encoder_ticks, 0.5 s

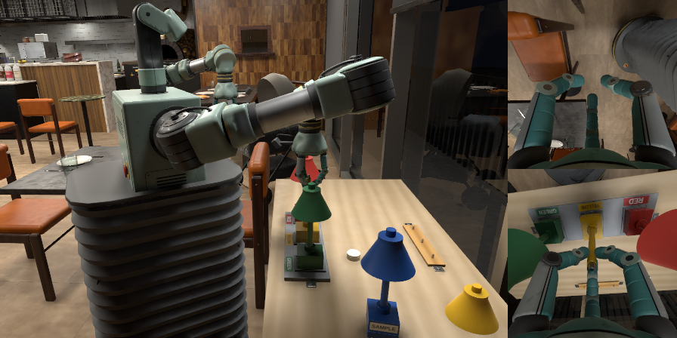R joints 112 35 -107 123 -105 92 -147, 398 -134 192, 0 0 -100, 91 41 0, 9, tips 0 -13 146, 11 6 145, -10 6 145. L joints 126 74 -103 121 -117 130 -90, 354 379 288, 0 0 -100, -2 -100 0, 29, tips 0 23 146, 20 -11 146, -19 -11 146. Torso joints 334. Base. Camera -129 -935 559, 39 86 -32, 91 -42 -3
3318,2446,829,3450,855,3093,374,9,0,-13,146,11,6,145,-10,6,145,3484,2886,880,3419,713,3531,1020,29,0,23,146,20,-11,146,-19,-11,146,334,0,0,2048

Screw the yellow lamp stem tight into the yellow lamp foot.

3276,2456,885,3450,816,3150,1013,0,0,-6,143,2,1,141,-1,0,140,3484,2886,880,3419,713,3531,1020,29,0,23,146,20,-11,146,-19,-11,146,334,0,0,2048
